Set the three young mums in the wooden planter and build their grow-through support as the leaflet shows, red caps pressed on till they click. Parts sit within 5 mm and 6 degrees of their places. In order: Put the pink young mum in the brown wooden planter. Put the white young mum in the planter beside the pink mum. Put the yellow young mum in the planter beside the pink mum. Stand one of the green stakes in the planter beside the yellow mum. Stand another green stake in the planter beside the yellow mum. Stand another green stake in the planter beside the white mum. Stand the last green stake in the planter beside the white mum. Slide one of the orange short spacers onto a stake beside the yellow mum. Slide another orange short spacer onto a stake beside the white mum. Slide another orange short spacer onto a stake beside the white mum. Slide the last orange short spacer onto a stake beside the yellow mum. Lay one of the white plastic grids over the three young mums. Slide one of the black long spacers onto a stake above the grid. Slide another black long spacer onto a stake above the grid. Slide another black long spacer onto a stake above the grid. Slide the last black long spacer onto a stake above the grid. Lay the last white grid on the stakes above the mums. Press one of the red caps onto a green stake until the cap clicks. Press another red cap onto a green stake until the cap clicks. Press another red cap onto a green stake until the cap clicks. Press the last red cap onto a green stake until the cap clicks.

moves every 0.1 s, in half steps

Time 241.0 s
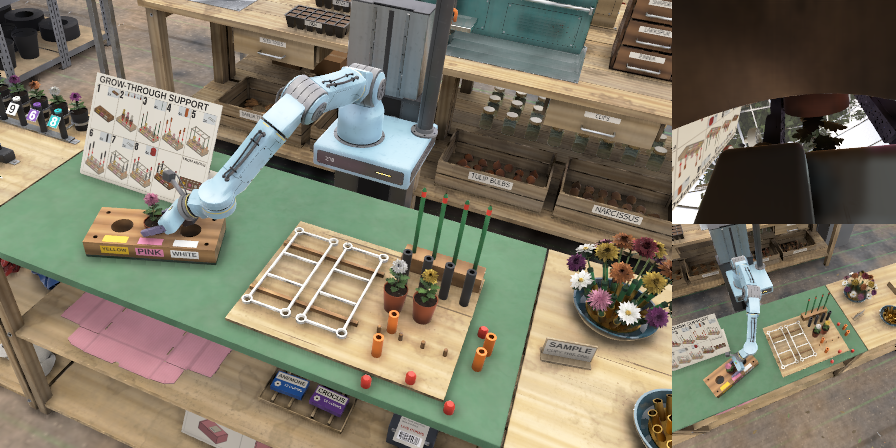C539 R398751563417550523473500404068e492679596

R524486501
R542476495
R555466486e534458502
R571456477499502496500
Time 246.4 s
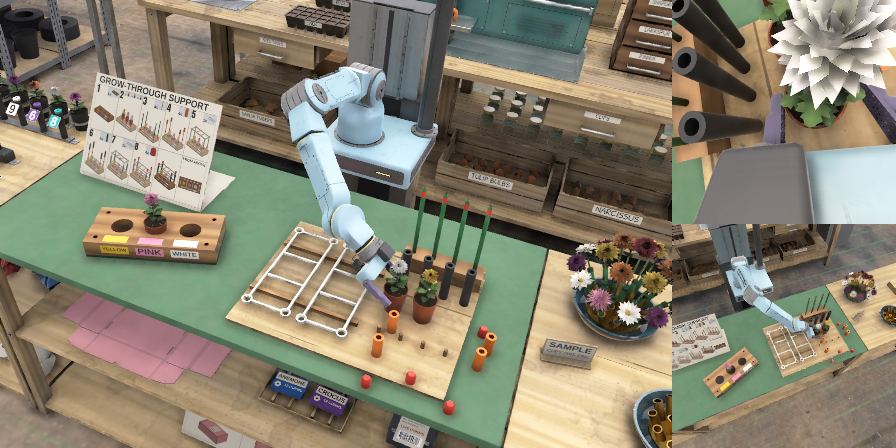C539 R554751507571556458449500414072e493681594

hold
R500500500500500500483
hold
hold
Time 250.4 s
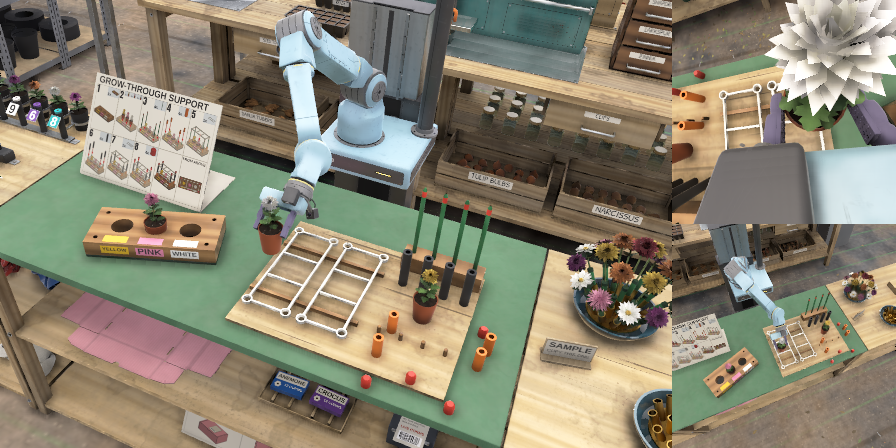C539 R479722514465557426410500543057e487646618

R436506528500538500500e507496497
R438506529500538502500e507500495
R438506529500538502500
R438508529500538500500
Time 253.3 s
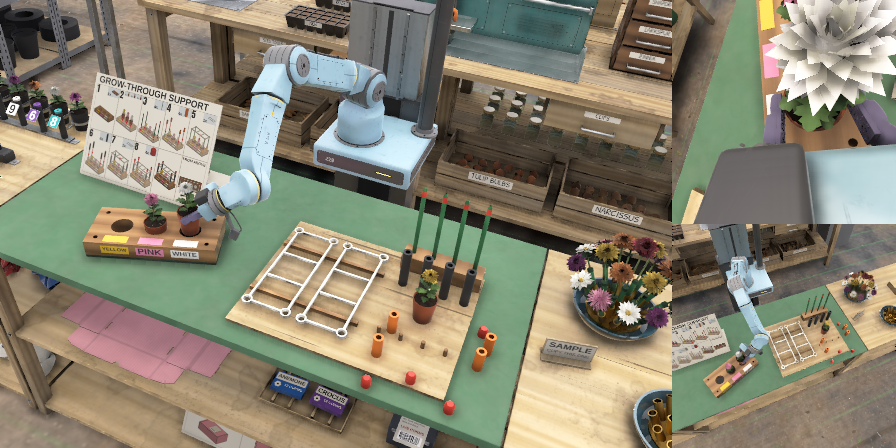C539 R418742548417555501501500600057e480664610

R500540500
R500536500
R502528500
R502518500500500500511
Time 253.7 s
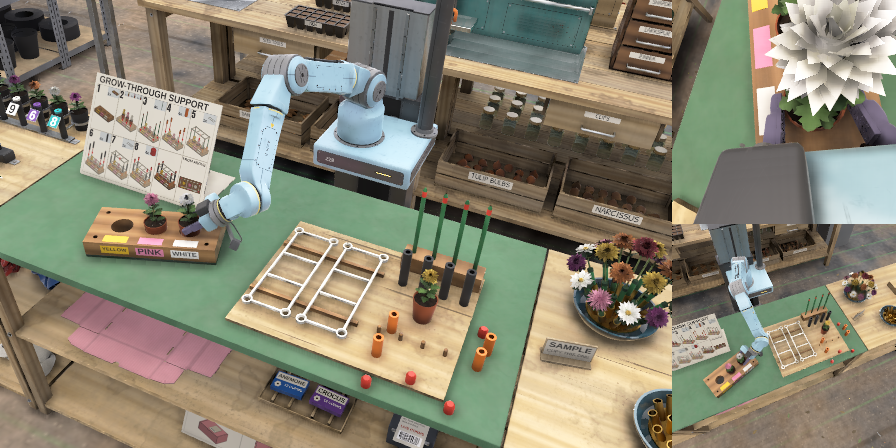C539 R418750548417555501501500600057e479669607

R500508500
hold
hold
hold
hold
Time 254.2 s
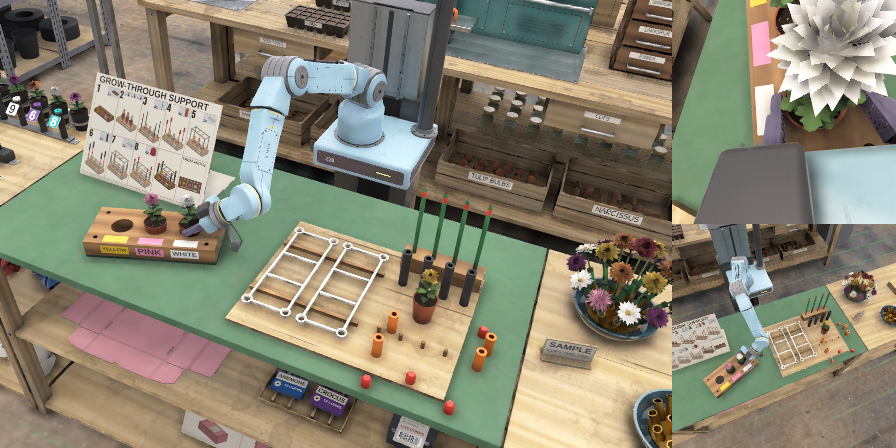C539 R418751548417555501501500600068e479670607

R509494496
R525484491
R545470494
R558460497500498500500e526460504
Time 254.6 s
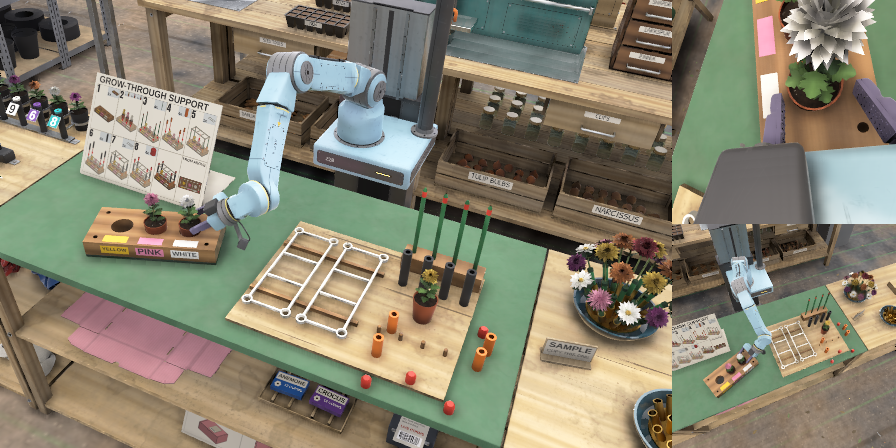C539 R425746547417555501501500600068e482667607

R571450485500490500500e529454507
R574448472500482500504
R564452461500474500500
R551460454500466500500
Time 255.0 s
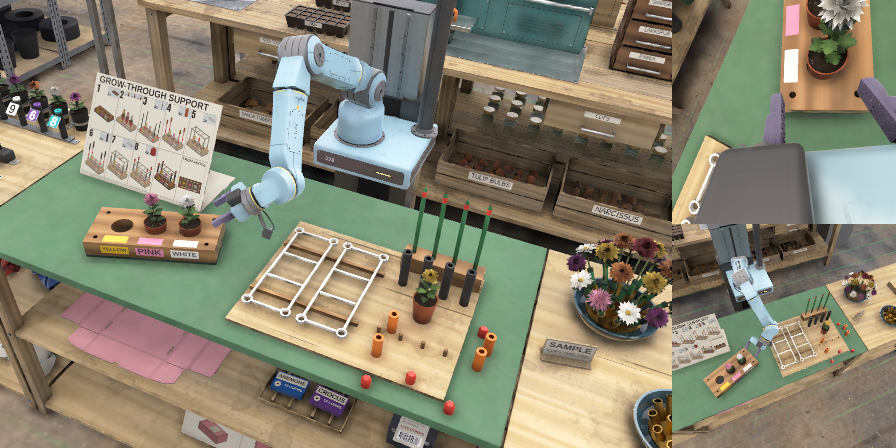C539 R440736540417555488485500599072e489657609

R542468452500462500500
R539474454500462500500
R539476454500462500500
R540478452500462500500
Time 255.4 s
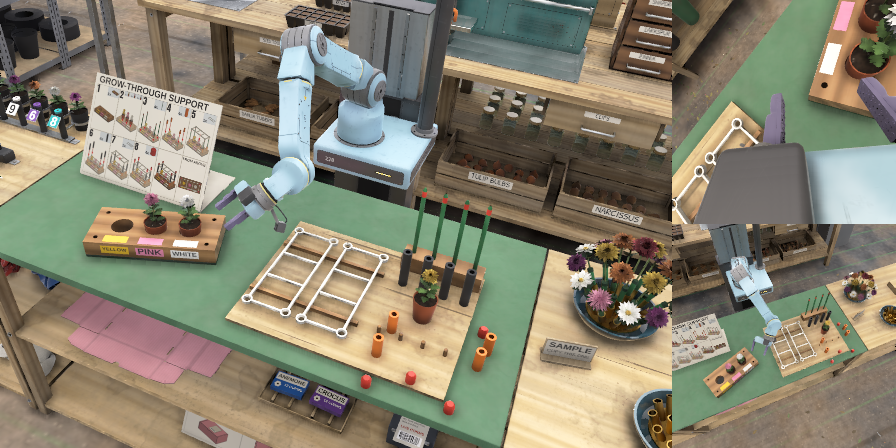C539 R449730530424555465458500591072e490652612

R540480452500462500500e491492512
R544480453500462498500e489494512
R543482454500464498500e490496510
R548484453500462500500
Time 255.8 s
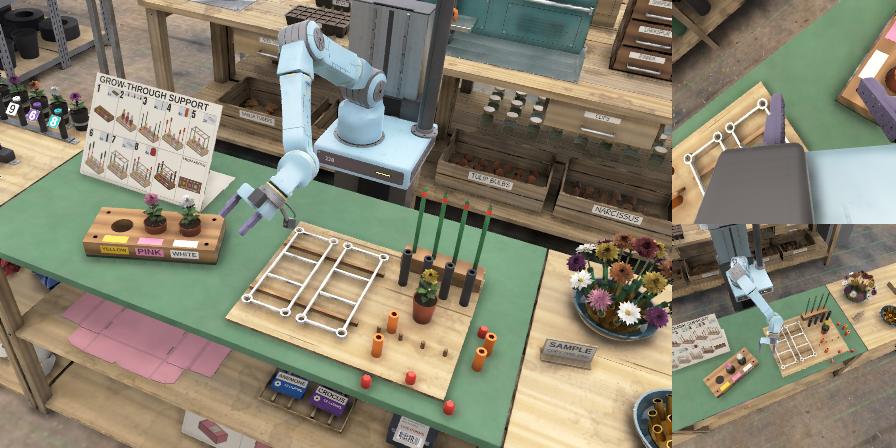C539 R458726519437556446434499575072e489650614

R547488455500462500500
R549488458500462500500
R553488459500462498500
R554490461500462498500
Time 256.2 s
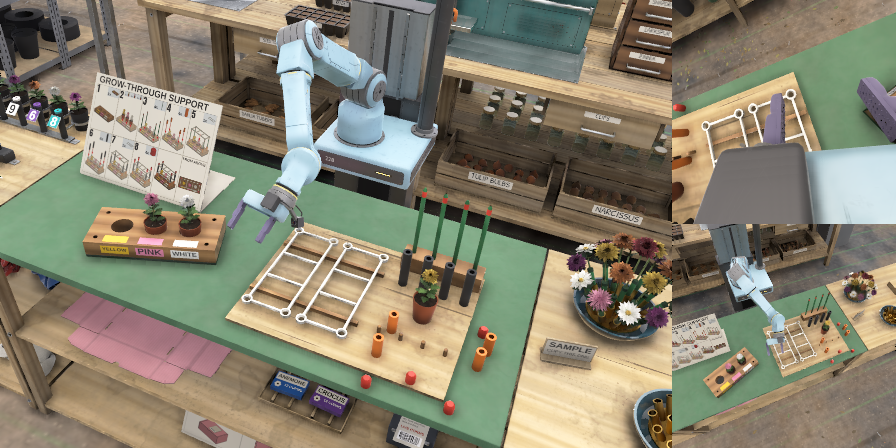C539 R469723510455557431416499554072e488651614

R556494463500462500500e488510499
R557496464500462500500e488514497
R557496466500462498500
R559498468498462498500
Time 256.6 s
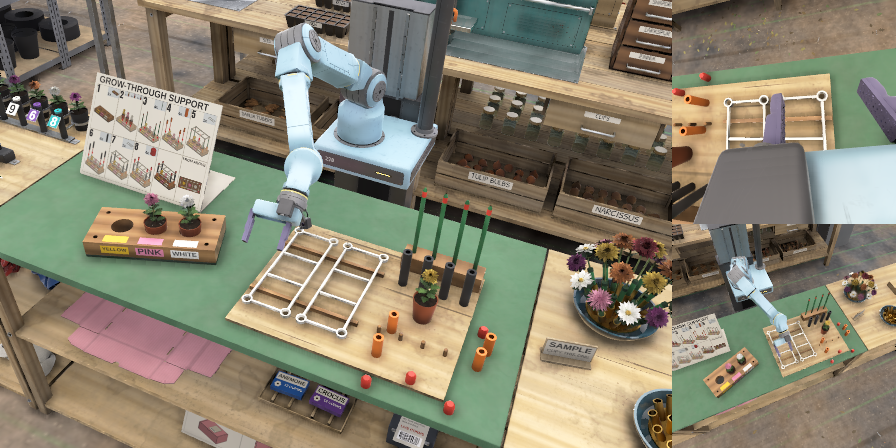C539 R482723502478557421404500527072e486653613

R560500473498462500500
R559502475500464500500
R563502475500464500500
R565504478500462500500
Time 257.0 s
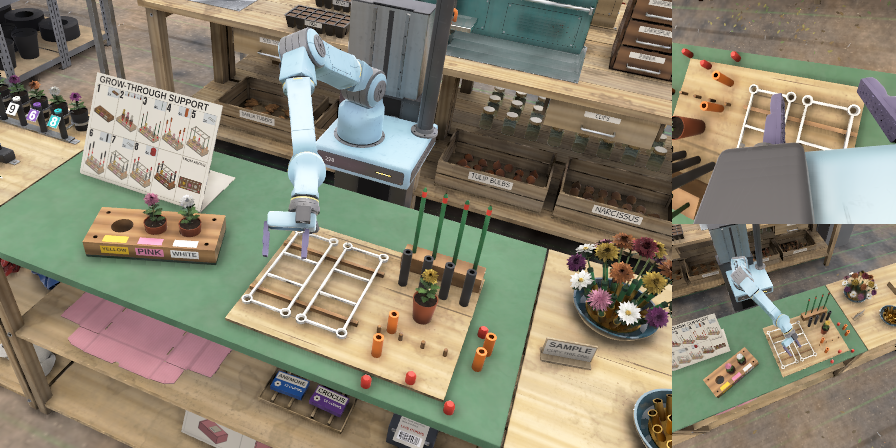C539 R495723496500557418400500499072e489654610

R563506484500462500500
R565506486498462500500
R564510490498462500500
R563512494500464500500e523512481
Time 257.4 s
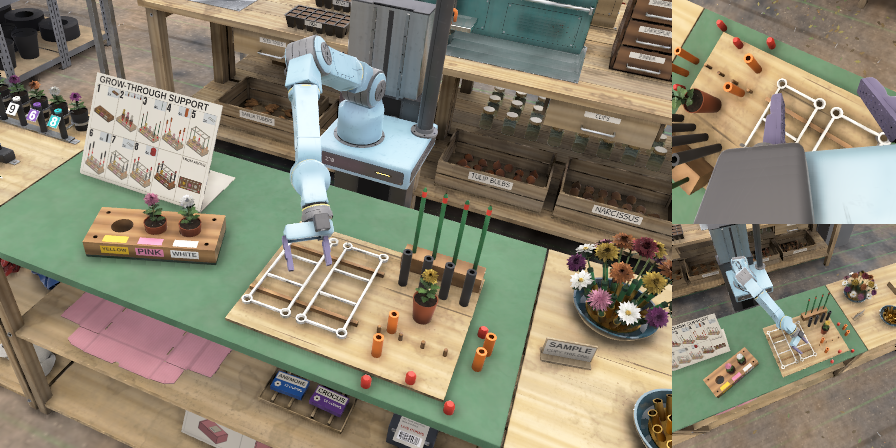C539 R509725493524556421404500471072e493657606

R564512498500464500500e523512481
R567514503500462498500
R562518508500462498500
R561518510498462500500
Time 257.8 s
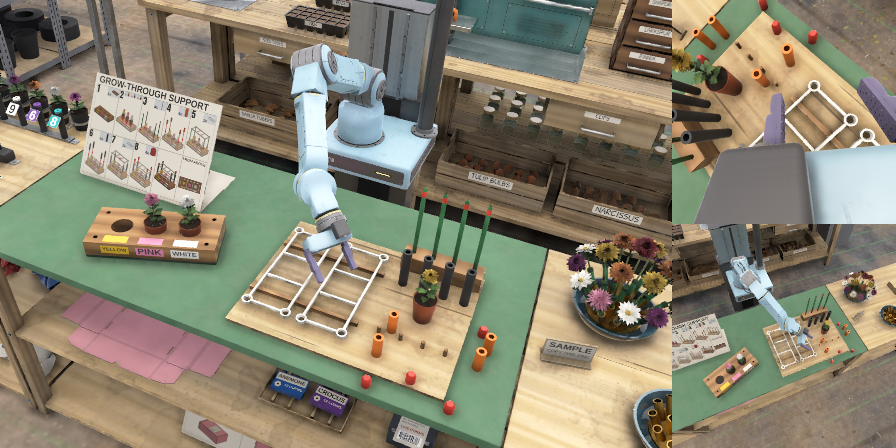C539 R523728494545556431416500445072e497660602

R560516514498462500500
R560518518500462500500
R561520520500462500500
R561522522500462498500
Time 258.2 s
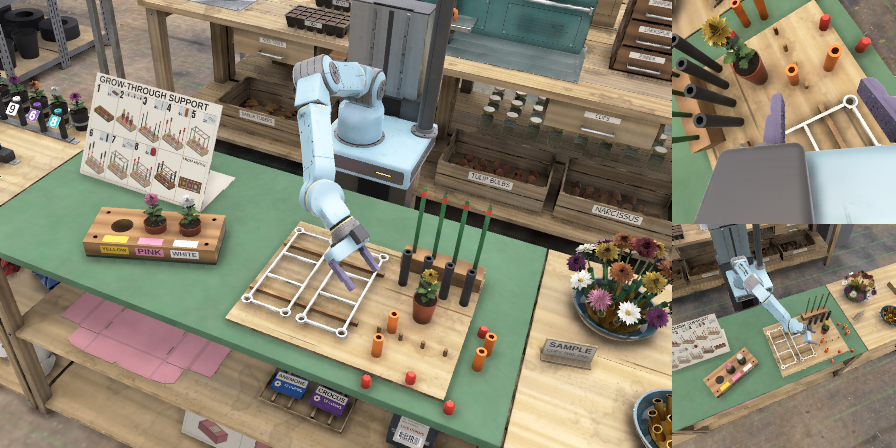C539 R537733498563556446435500424072e499666598

R558522524500464498500
R561524528500464500500
R565526529500468500500
R567528532500476500500
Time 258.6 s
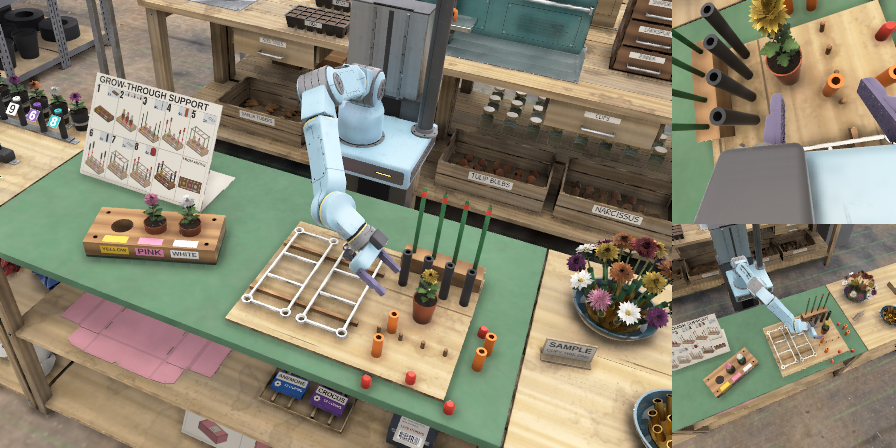C539 R550738504575556464456500410072e502671594

R554522525500486500500
R535516516500494500500
R515508507
R505502503
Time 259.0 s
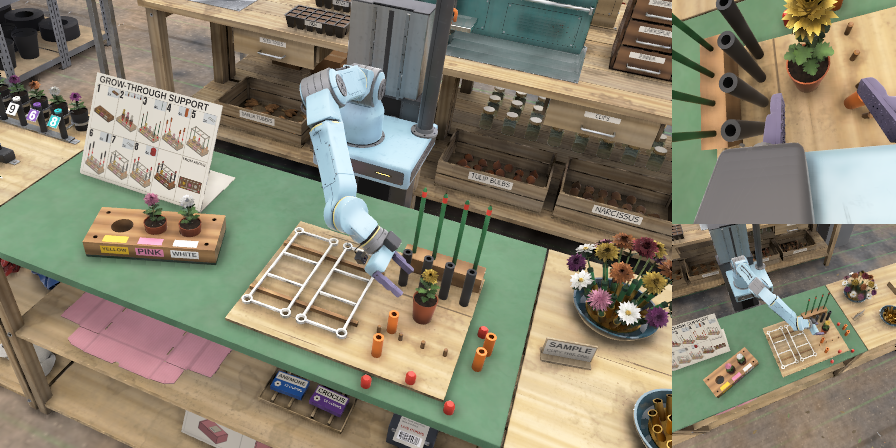C539 R557741507576556467461500408072e503672593

R500500500500500500500
hold
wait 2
R509506496
R518514492
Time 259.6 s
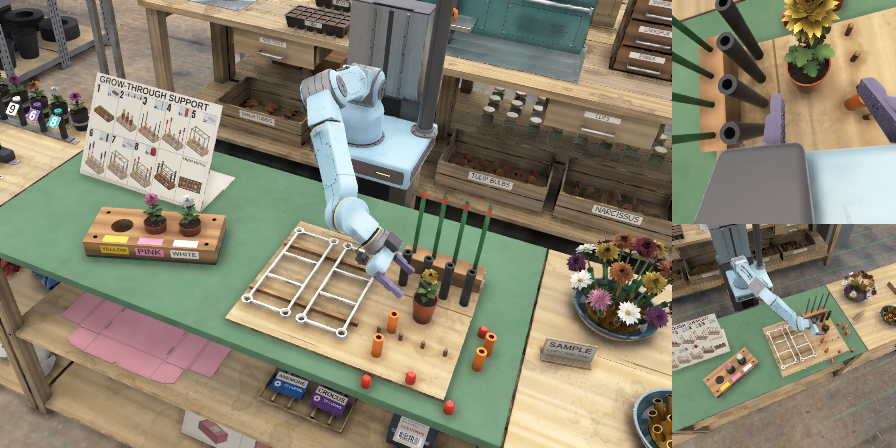C539 R558742507576556467461500408072e504673593

R534526485
R544534479
R546536480
R539530482
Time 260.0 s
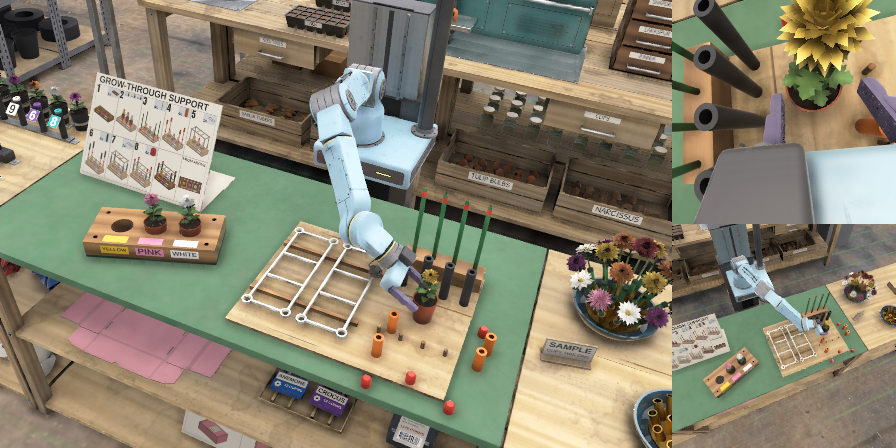C539 R567749503576556468461500408072e510680589

R528520486
R515512487
R506504493
hold
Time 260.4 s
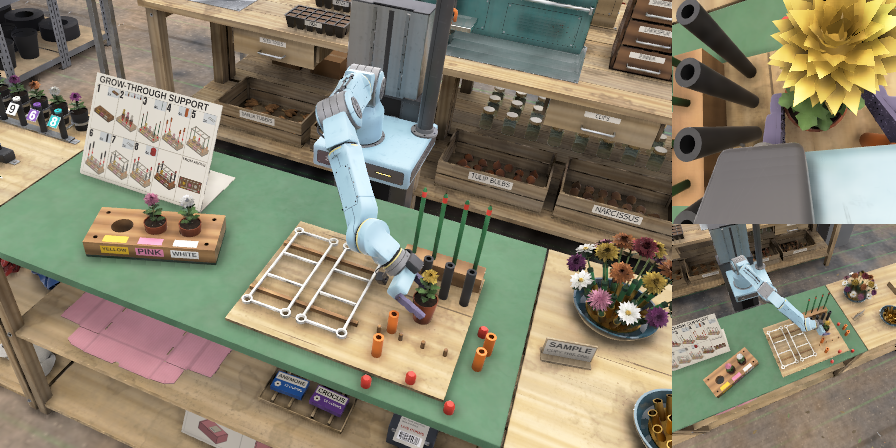C539 R570751501576556467461500408072e514684587

hold
R500500500500500500483
hold
hold
hold
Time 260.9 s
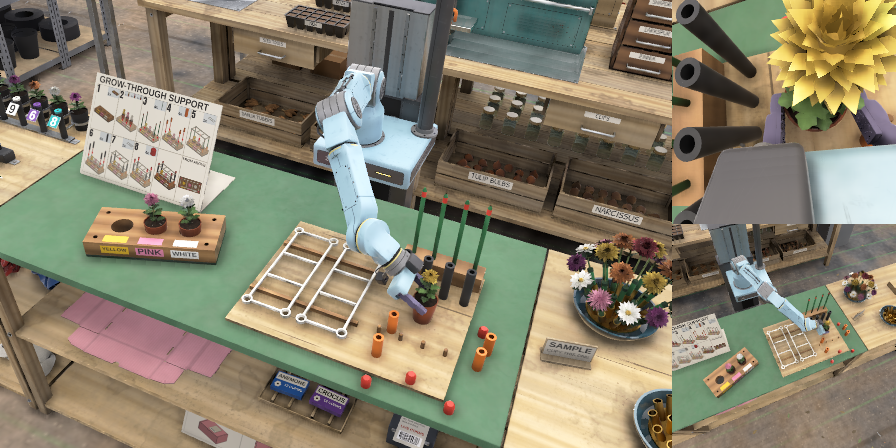C539 R570751500576556467461500408057e514684587

hold
R500494500
R500486500500500500497
R500476500e505482503
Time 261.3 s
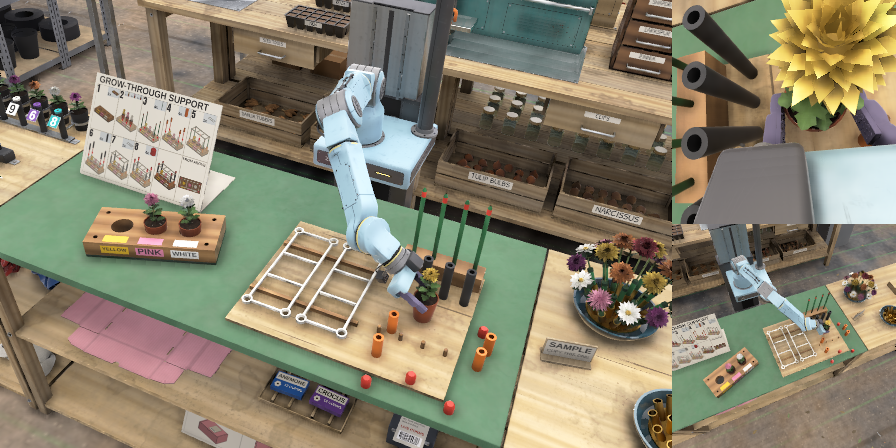C539 R570749500576556467461500408057e514683587

R498472500e507478504
R500476500
R500484500
hold
